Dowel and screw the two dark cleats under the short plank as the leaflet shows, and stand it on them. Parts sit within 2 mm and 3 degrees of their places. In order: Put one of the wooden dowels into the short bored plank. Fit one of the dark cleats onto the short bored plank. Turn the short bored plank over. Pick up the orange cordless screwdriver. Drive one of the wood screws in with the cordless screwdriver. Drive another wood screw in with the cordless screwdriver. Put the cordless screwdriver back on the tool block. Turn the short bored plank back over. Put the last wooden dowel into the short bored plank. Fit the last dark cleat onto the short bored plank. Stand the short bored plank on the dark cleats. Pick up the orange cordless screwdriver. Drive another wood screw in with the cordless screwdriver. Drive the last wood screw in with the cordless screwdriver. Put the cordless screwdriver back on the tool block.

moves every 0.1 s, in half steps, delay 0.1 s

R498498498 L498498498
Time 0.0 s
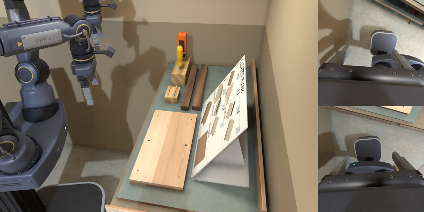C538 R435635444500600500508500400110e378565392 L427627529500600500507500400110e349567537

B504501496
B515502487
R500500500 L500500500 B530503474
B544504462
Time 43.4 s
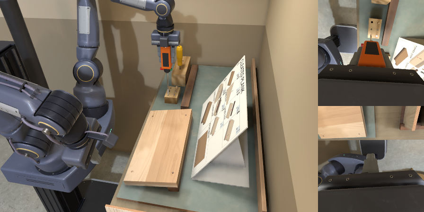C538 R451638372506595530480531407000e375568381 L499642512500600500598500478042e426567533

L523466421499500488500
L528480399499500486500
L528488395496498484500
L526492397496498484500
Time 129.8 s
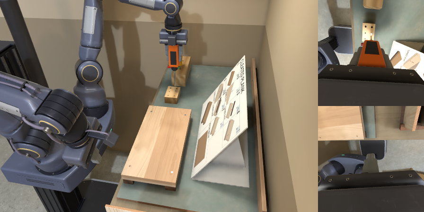C538 R452638372506595530479530407000e375568380 L508645517500600499598500478042e434570537

hold
hold
L498496500
hold
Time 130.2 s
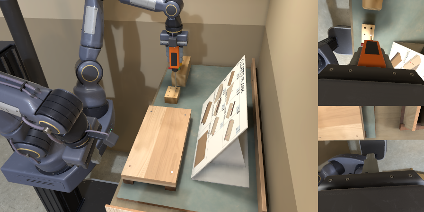C538 R452638372506595530479530407000e375568380 L508647517500600500598500478042e434571537

L498498500
L496510498
L496520498
L496520500
L496514500
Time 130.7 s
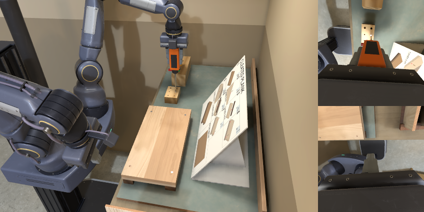C538 R452638372506595530479530407000e375568380 L508650517500600500598500478042e435571537

L498508500
L498508500
L496508500
L496508500
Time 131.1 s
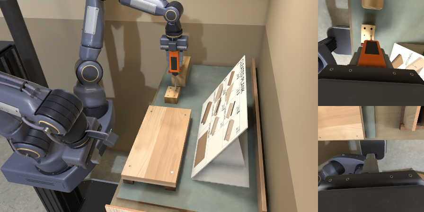C538 R451638372506595530480531407000e375568380 L508652517500600500598500478042e435571538

hold
L498506500
hold
hold
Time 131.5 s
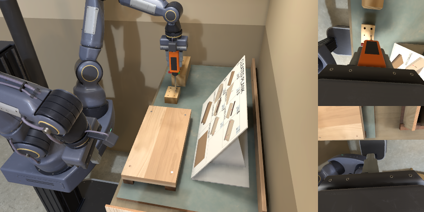C538 R451638372506595530480531407000e375568380 L508652517501600500598499479042e435571537

hold
hold
hold
L498500500
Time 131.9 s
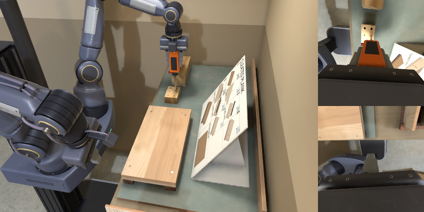C538 R451638372506595530480531407000e375568380 L508652517501600500598499479042e435571537

L498488500
L498464500
L496438498
L493426489
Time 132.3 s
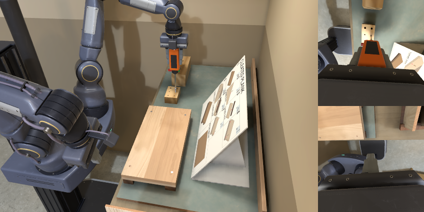C538 R452638372506595530479530407000e375568380 L508648517500600500598500478042e435571537

L488430475
L477452446
L466474417
L458488398
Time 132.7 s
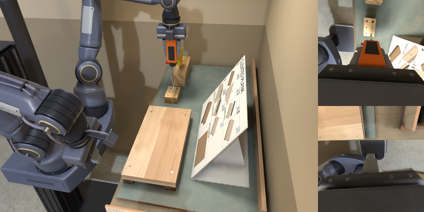C538 R452638372506595530479530407000e375568380 L504636508500600500598500478042e431569535

L455492392
L453494390e524504498
L455494390
L455496390
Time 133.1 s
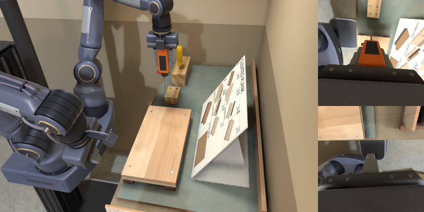C538 R451638372506595530479530407000e375568380 L495635486500600500598500478042e433569534

L453494386498500500500
L453494388
L453494388
L453494388
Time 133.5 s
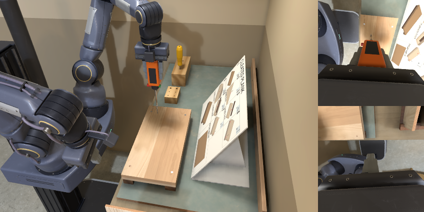C538 R451638372506595530479530407000e375568380 L486635463500600500598500479042e443571530

L453494388e564514437
L455494388498500500500e559516428
L455496390e548516419
L453494390e537516410
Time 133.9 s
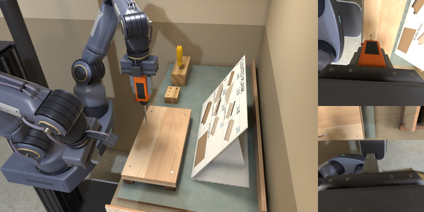C538 R452638372506595530479530407000e375568380 L477634439500600500598500479042e456573517

L453494390e531516403
L458496400
L463500409
L473506430e491506431
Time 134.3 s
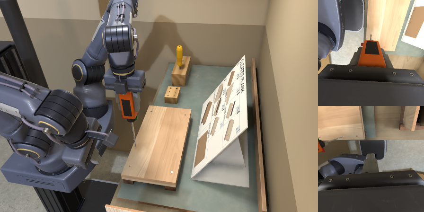C538 R451638371506595530480530407000e375568380 L468634417500600500598500479042e462577497

L483510451e489504451
L492508475e495504472
L497506486e500504484
hold
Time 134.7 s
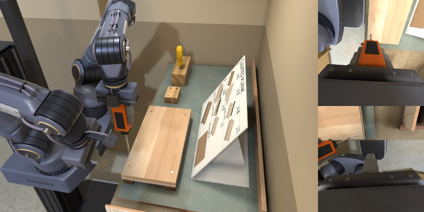C538 R451638371506595530479531407000e375568380 L465636407500600500598500478042e461578486

L498498500
L498498502
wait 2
R498498502
L498496504
L499496506
hold
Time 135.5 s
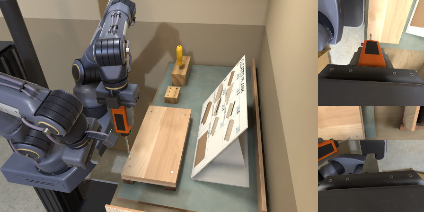C538 R451638371506595530480531407000e375568380 L465636406500600499598500478042e461578485

hold
hold
L496508496
L495516490
L495518492
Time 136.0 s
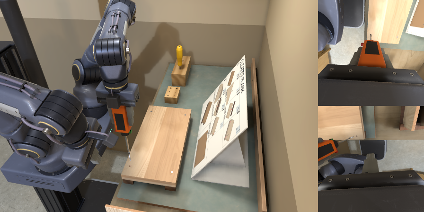C538 R451638371506595530480531407000e375568380 L465637406500600499598500479042e461578485

L498514498
L498510502
L498508502
L498508502
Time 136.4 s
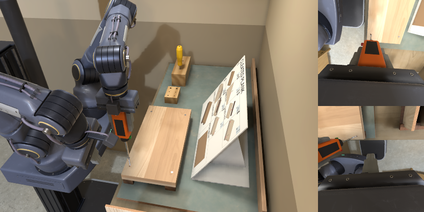C538 R451638371506595530479531407000e375568380 L464641405500600499598500479042e462579484

L498508502
L498508502
L498506504
L498504504
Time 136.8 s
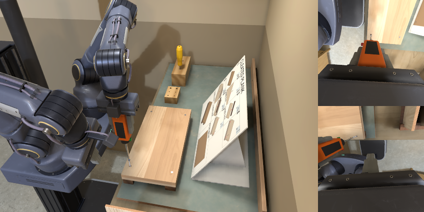C538 R451638371506595530480531407000e375568380 L464643405500600499598500478042e462580483

hold
hold
hold
L498498502
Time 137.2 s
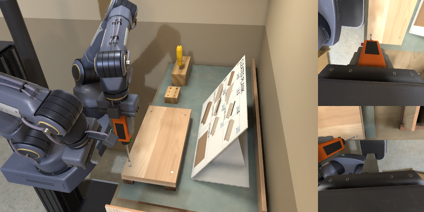C538 R451638371506595530480531407000e375568380 L464644405500600499598500479042e462580484

L498504502
L498510502
L498512502
L498512502
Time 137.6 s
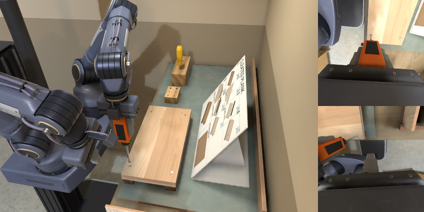C538 R451638371506595530480531407000e375568380 L464645405500600499598500478042e463580483

L498510502
L498510502
L498514502
L498518504
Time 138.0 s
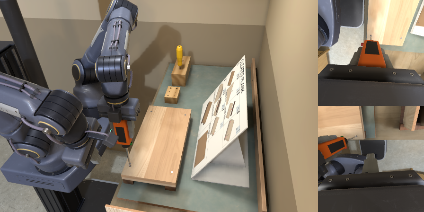C538 R451638372506595530480531407000e375568380 L464647405500600499598500479042e463580483

L498522504
L498524504
hold
hold
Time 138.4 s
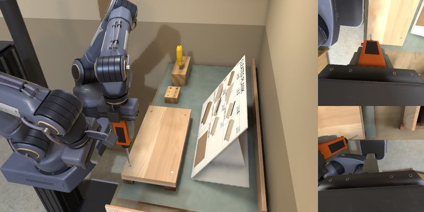C538 R451638372506595530480531407000e375568380 L464648405500600499598499479042e463580483

L500524504
L500524504500500502500
hold
hold
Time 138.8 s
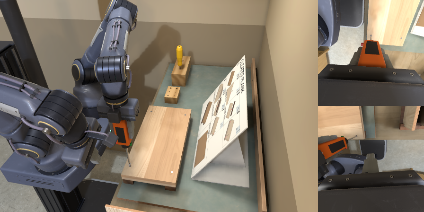C538 R451638372506595530480531407000e375568380 L464648405500600499598499479042e463580483

L498524502
hold
hold
hold
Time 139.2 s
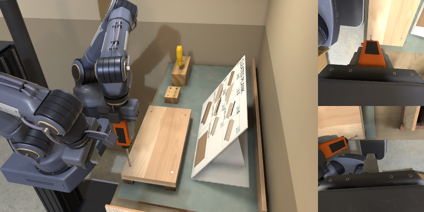C538 R451638372506595530480531407000e375568380 L464648405500600499598499480042e463580483

hold
hold
hold
L500520502
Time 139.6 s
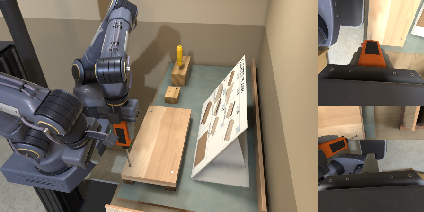C538 R451638372506595530480531407000e375568380 L464649405500600499598499480042e463580483

L500522502
hold
L498524502
hold
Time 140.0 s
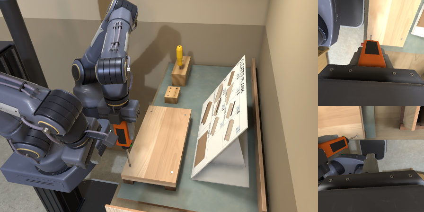C538 R451638372506595530480531407000e375568380 L464649405500600499598500480042e463580483

hold
L500524502
hold
hold
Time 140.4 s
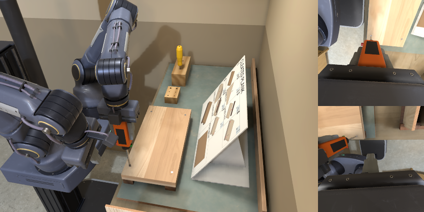C538 R451638372506595530480531407000e375568380 L464650405500600499598499480042e463580483

L498524502
hold
hold
L500524502
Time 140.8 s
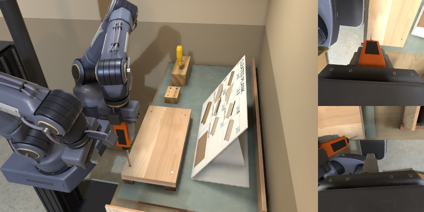C538 R451638372506595530480531407000e375568380 L464650405500600499598499480042e463580483

hold
hold
L498524502
hold
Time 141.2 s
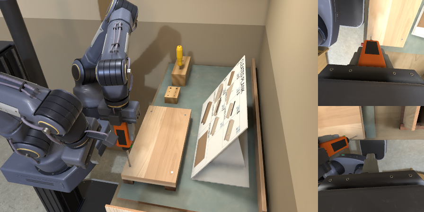C538 R451638372506595530480531407000e375568380 L464650405500600499598500480042e463580483

hold
L500524502
hold
hold
